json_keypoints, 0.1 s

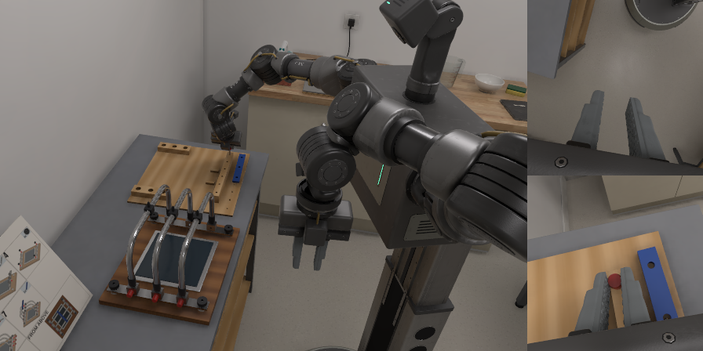R 350 -718 87, -20 -61 -77, -95 31 0, 13. L 351 289 487, 0 0 -100, -97 24 0, 24. Base. Camera 561 814 1054, -18 -79 -58, -98 18 7
{"right": {"points": [374.7, -645.0, 179.0, 366.2, -723.3, 86.9, 334.5, -712.9, 87.1]}, "left": {"points": [350.7, 288.6, 607.2, 329.2, 294.0, 487.2, 372.3, 283.5, 487.2]}, "base": [0.0, 0.0, 0.000]}

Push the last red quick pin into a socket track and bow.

{"right": {"points": [376.5, -634.5, 208.8, 363.8, -704.0, 111.3, 344.4, -697.7, 111.4]}, "left": {"points": [350.3, 289.0, 607.3, 328.9, 294.3, 487.3, 371.9, 283.9, 487.3]}}
